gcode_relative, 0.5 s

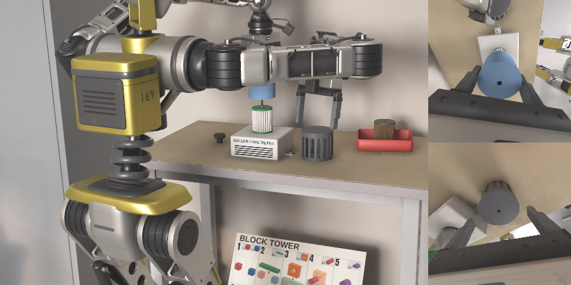R 425 -262 952, -17 4 -98, -26 -97 1, 107. L 413 -106 1065, 0 0 -100, -98 21 0, 74. Base. Camera -1139 -943 1373, 81 52 -27, 53 -85 -4

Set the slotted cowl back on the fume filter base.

T1 G91 G1 X0.0 Y0.0 Z-10.9
T2 G91 G1 X0.1 Y0.4 Z-8.1 A0.0 B0.0 C0.0 S71.2
